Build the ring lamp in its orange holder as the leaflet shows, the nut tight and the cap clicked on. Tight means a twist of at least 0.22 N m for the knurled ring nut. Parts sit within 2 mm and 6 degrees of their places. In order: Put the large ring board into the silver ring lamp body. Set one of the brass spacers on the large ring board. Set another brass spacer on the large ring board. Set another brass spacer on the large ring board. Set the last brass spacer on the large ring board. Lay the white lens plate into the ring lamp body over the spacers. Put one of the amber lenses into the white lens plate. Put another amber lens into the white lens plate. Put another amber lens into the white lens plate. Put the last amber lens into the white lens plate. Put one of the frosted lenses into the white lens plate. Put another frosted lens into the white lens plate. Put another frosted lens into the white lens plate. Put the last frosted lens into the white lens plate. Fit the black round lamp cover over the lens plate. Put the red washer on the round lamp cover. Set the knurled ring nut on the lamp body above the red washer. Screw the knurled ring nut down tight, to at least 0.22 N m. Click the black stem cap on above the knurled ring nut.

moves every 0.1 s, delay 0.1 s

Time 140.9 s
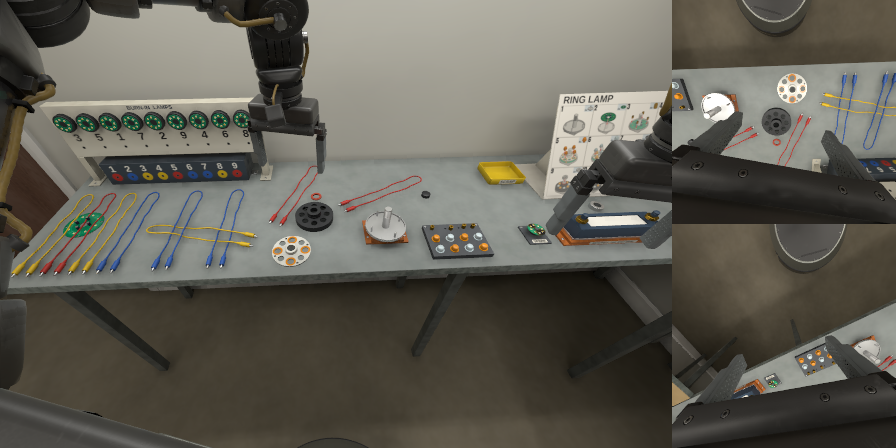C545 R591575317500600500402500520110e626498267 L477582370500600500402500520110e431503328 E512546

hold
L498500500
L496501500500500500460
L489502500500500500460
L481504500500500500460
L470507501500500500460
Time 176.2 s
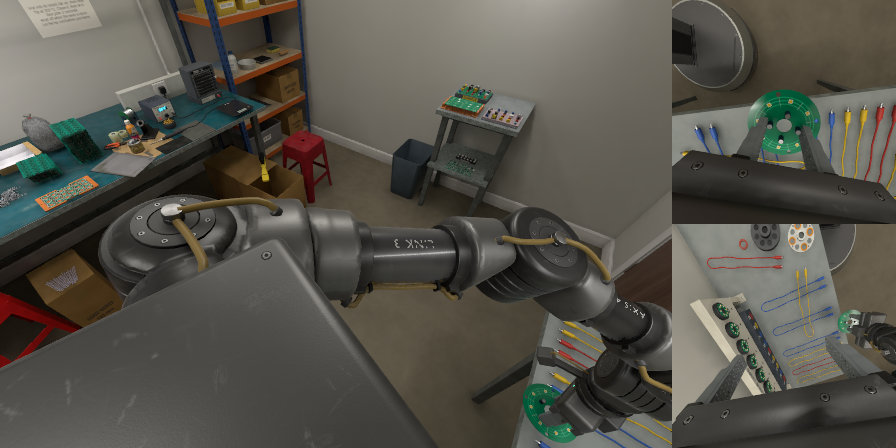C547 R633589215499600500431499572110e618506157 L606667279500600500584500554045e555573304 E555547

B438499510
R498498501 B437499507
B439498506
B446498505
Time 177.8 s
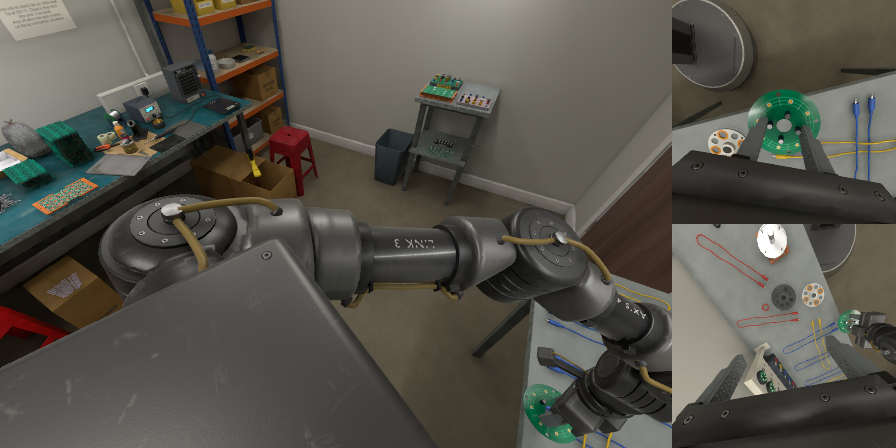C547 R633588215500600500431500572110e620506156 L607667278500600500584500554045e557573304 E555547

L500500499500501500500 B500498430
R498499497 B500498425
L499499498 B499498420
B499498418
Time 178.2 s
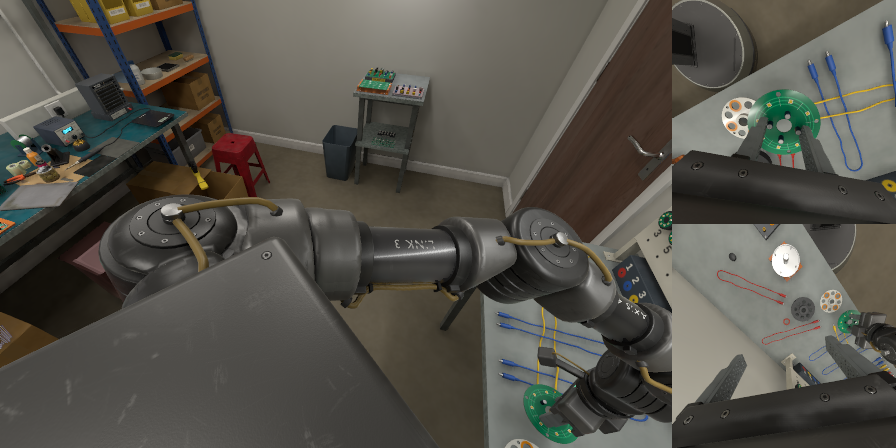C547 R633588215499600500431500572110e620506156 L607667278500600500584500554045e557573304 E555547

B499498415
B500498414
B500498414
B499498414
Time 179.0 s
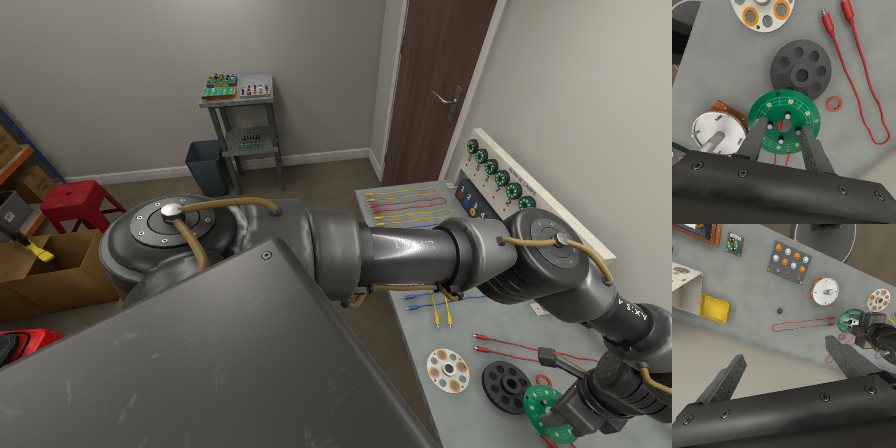C547 R633588215499600500431500572110e619506156 L607667278500600500584500554045e557573304 E555547

B498498431
B498498436
B499497442
B498497451
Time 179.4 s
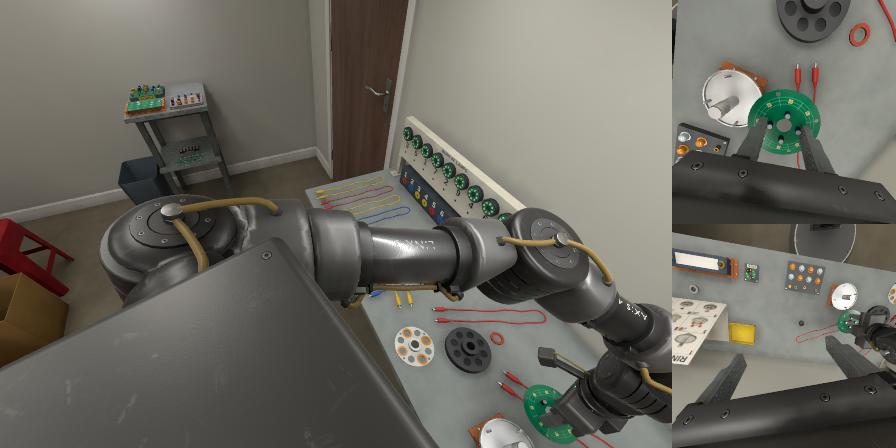C547 R633588215499600500431500572110e620506156 L607667278500600500584500554045e557573304 E555547

B498497458
L499500502 B498497465
R499499502 B499497473
B499497483
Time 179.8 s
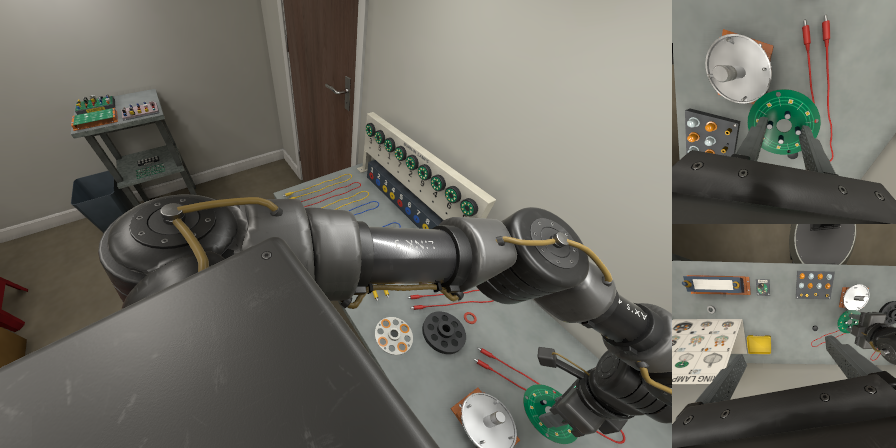C547 R633588215500600500431500572110e620506157 L607667279500600500584500554045e557573305 E555547

R500500503 L500500502
hold
hold
hold
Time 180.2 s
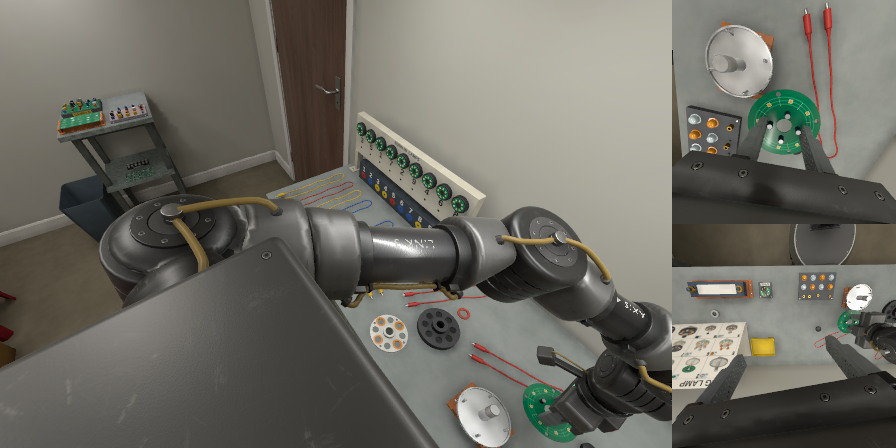C547 R633588215500600500431500572110e620506156 L607667279500600500584500554045e557573304 E555547

L499499499500499500500
hold
hold
hold
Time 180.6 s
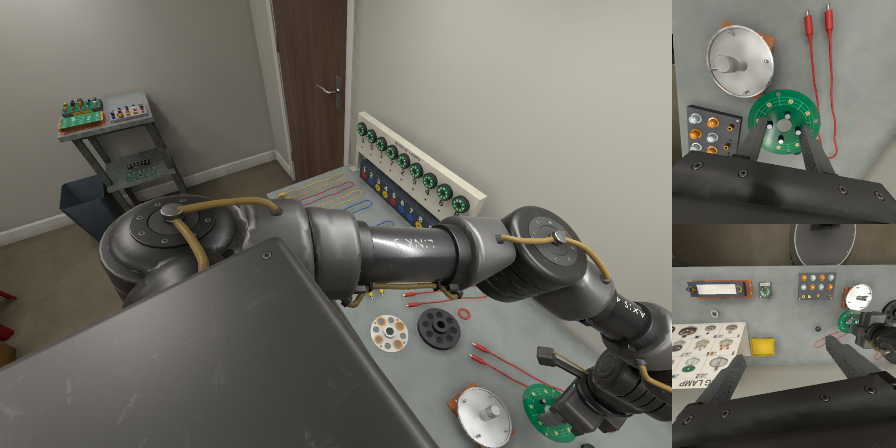C547 R633588215500600500431500572110e620506157 L606667279500600500584500555045e557573305 E555547

L500500501
hold
hold
B500500500
E489502
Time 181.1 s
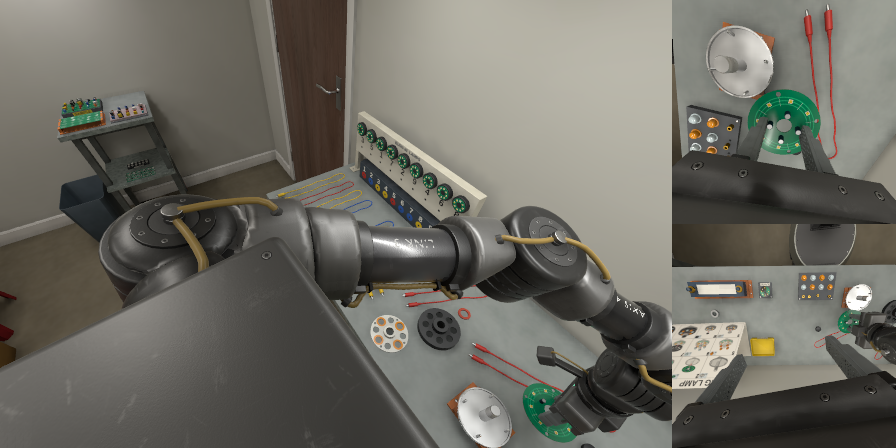C547 R633588215500600500431500572110e620506157 L607667279500600500584500554045e557573304 E555547

E465506
E431512
E397519
E370524
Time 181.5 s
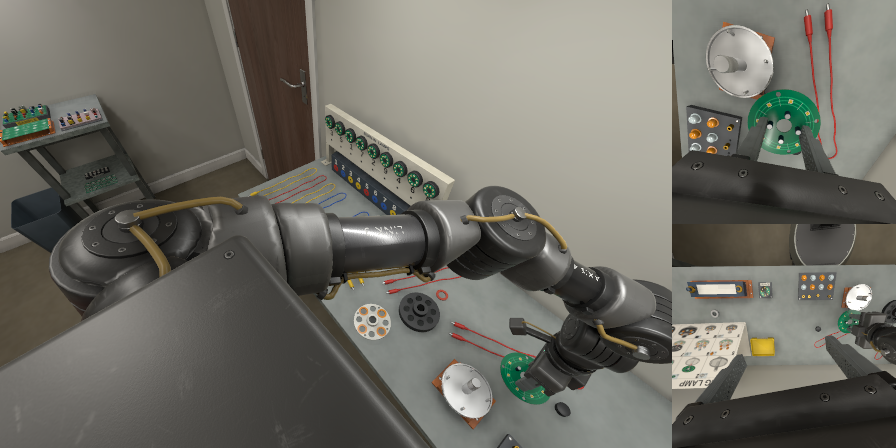C549 R633588245500600500417500555110e633505185 L593666301500600500570500572045e540572316 E542549

E352528
E346529
E352528
E369524
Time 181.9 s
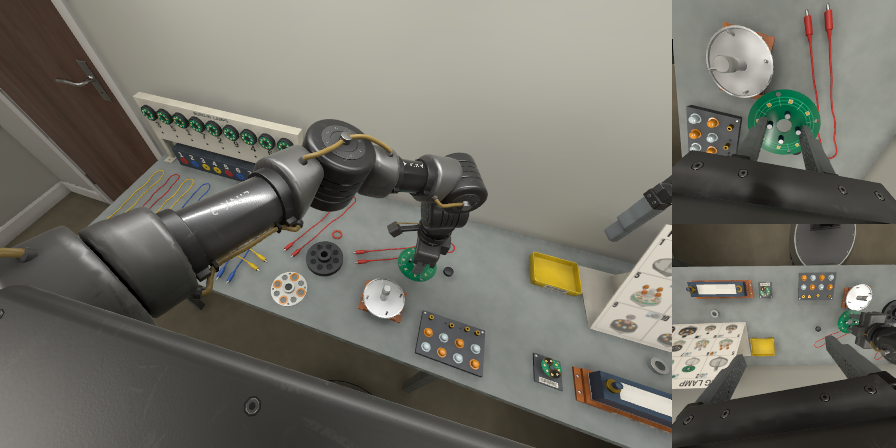C556 R600586322500600500400500496110e635503273 L535664345500600500515500599045e483570325 E507556

E397519
E432512
hold
hold
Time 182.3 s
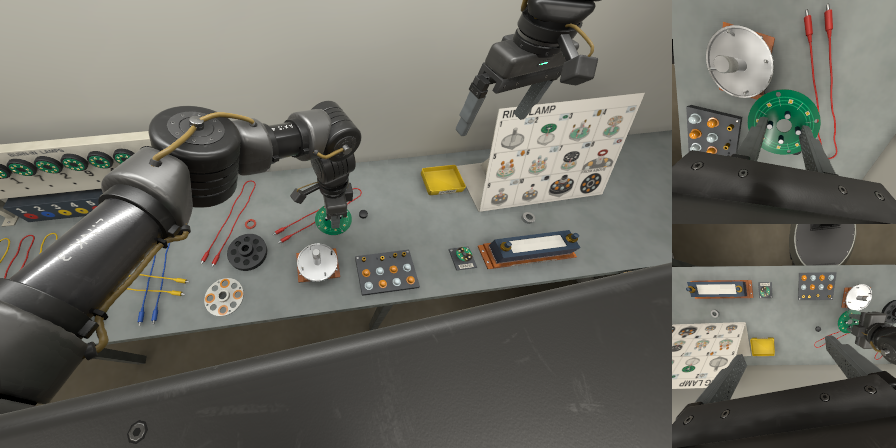C560 R562585353500600500408500461110e612502319 L493663351500600500479500598045e451569314 E486560

hold
hold
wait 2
L499498499
L498497496
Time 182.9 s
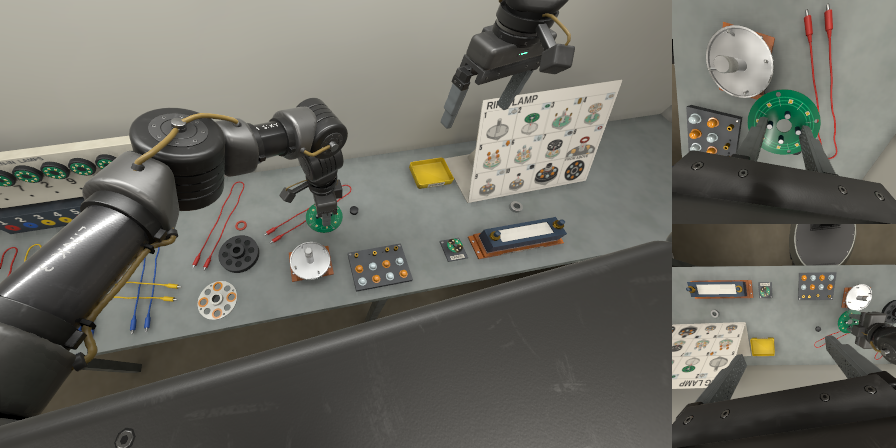C560 R560584354500600500408500460110e610502321 L491663351500600500478500597045e450569313 E485560

L496496491
L493496484
L489496475500501500500
L486496467
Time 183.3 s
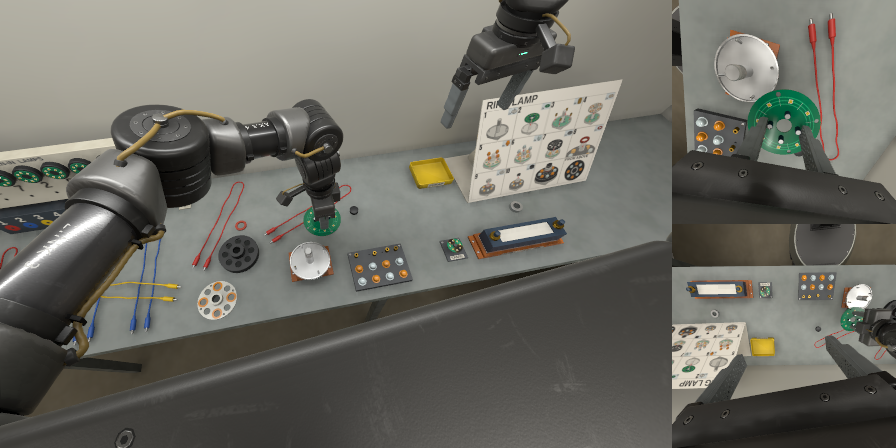C560 R560585354500600499408500460110e610502321 L489661345500600501478499598045e442568314 E485560

L485497463e465499501
L485499463e471494501
L486501466499501500500e479494501
L489502472
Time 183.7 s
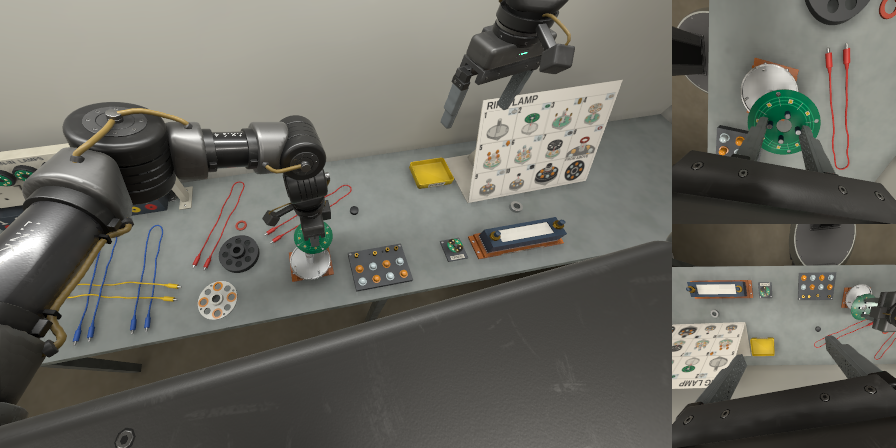C560 R560584354500600499408500460110e610502321 L483661331500600501479499598045e431567314 E485560

L492502481
L496502489
L498502495
hold
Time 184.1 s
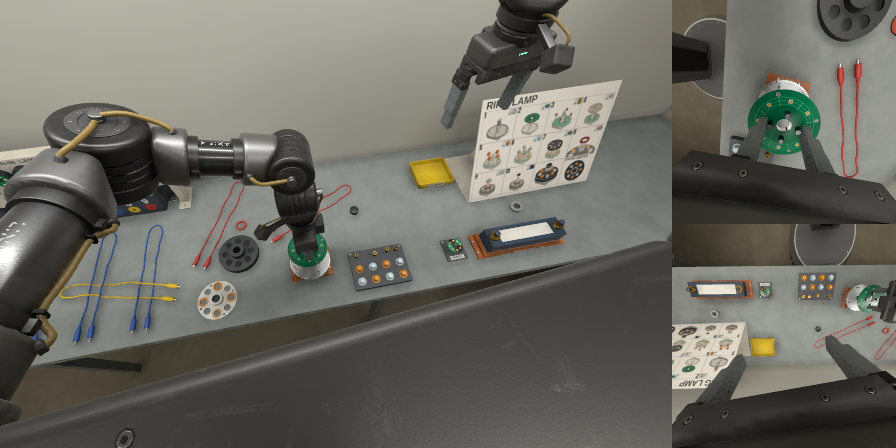C560 R560584354500600499408500460110e610502321 L481661326500600500479500598045e427568314 E485560

hold
hold
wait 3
L501504500500501500500
L502509500
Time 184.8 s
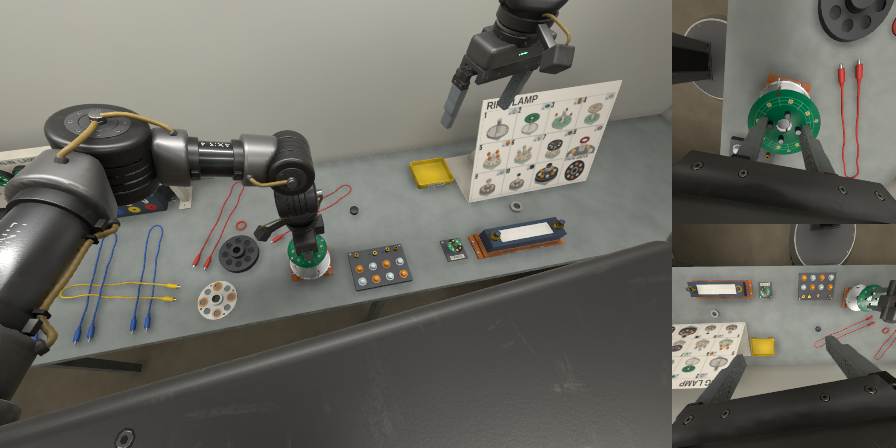C560 R560584354500600500408500460110e610502321 L481662326500600500480500598045e427568314 E485560

L501516499
L500522500
L500526500
L500528500
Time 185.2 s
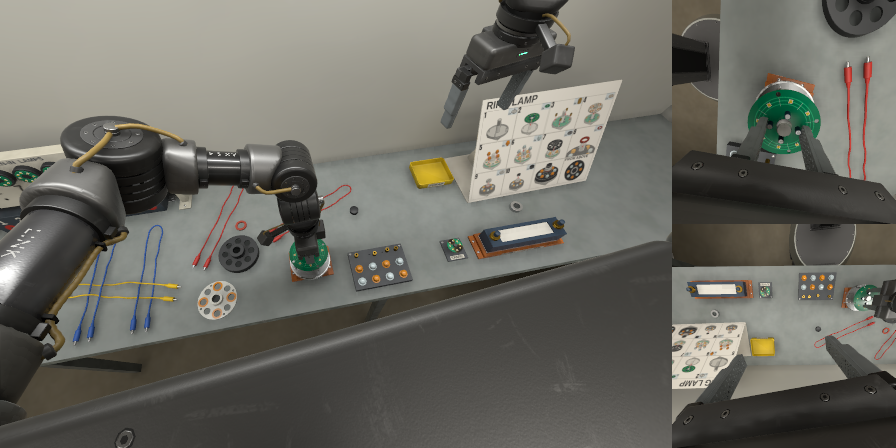C560 R560584354500600500408500460110e610502321 L482670326500600500480500598045e429574313 E485560

L500525500
L500521500
L500514500
L500510499
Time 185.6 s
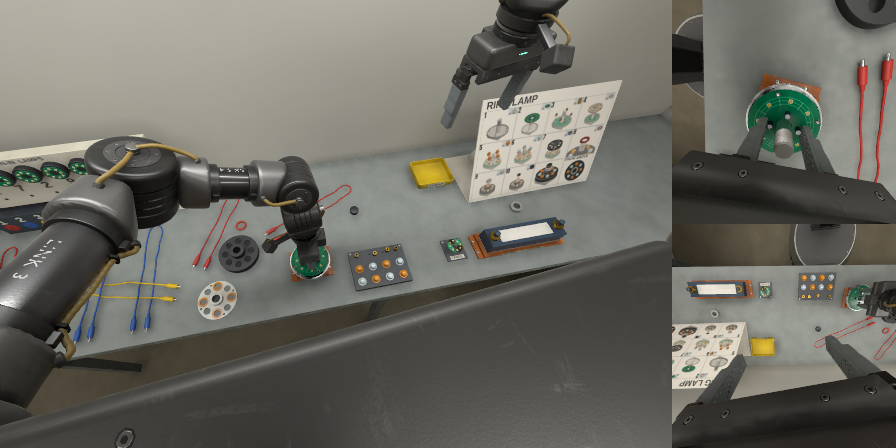C560 R560584354500600500408500460110e610502321 L482678326500600500480500598045e430579311 E485560

L500505499
hold
hold
L500500500500500500510
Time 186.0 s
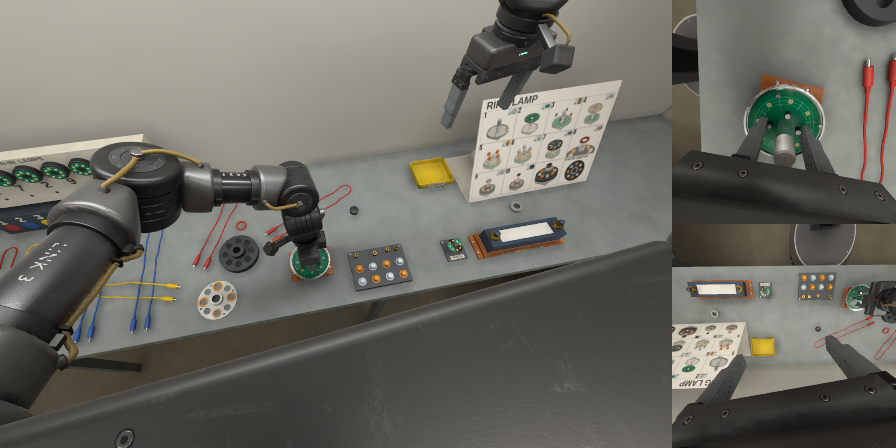C560 R560584354500600500408500460110e610502321 L482679326500600500480500598045e431580311 E485560

L500500500500500500508
hold
hold
hold
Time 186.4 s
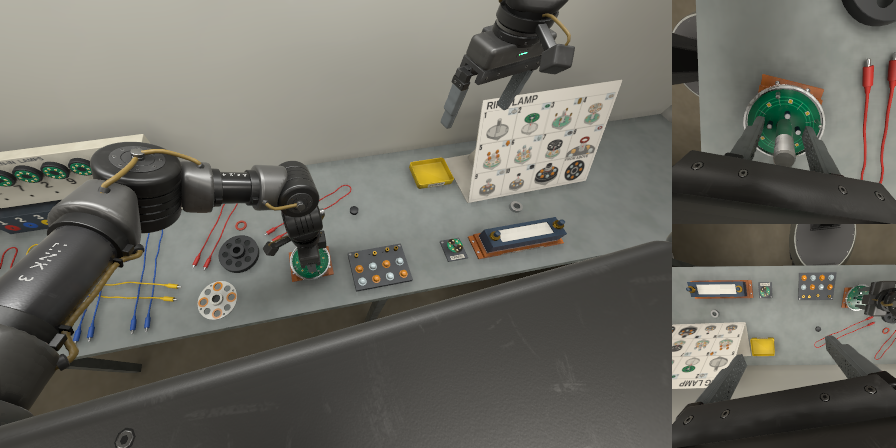C560 R560584354500600499408500460110e610502321 L482679326500600500480500598053e431580311 E485560

R498502499 L500497500
R496506497500500500460 L500494500
R492515494500500500460 L499490500
R488525492500499500460 L497488500
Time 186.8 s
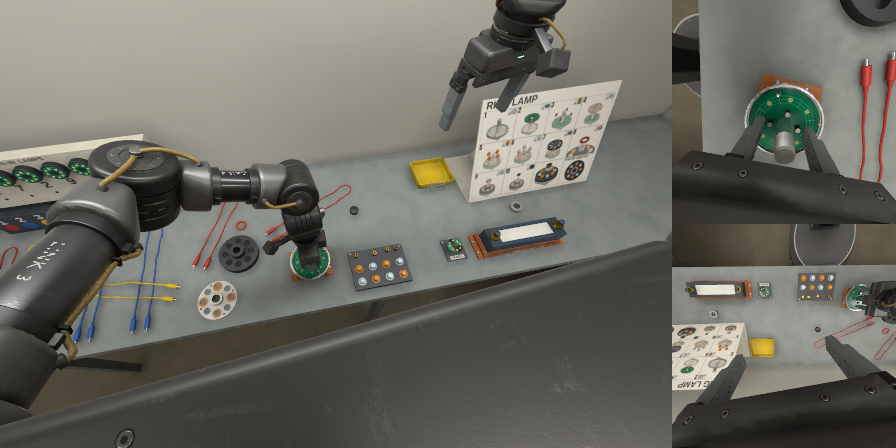C560 R558587353500600500408500460102e610503323 L482678326500600500480500598053e430579311 E485560

R482536489500499500460 L493487501
R477544486500499500460 L487487502
R472549482500500500460 L478490502e481488502
R469551480500499500461e476532530 L469493503
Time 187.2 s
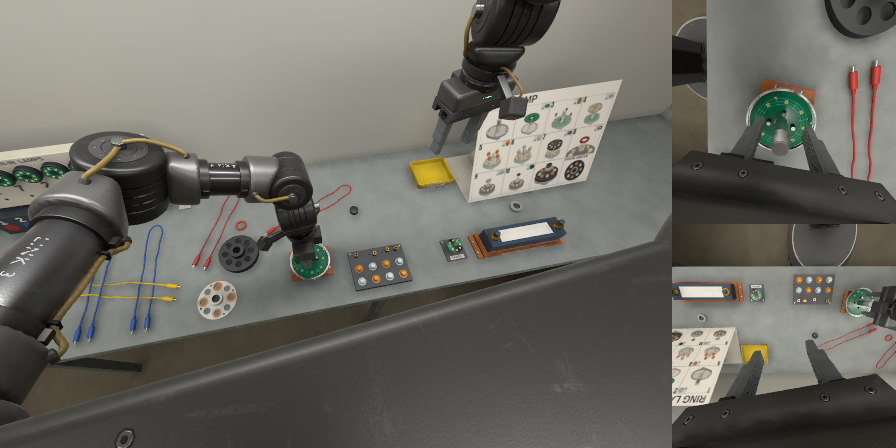C560 R550603348501600499409500459045e604510331 L477673326500600500480500598053e425575312 E485560

R468552479e472536531 L459494504
R468553479e467537530 L451494505
R469552480e462533526 L445494506
R470553480e461536524 L442495506
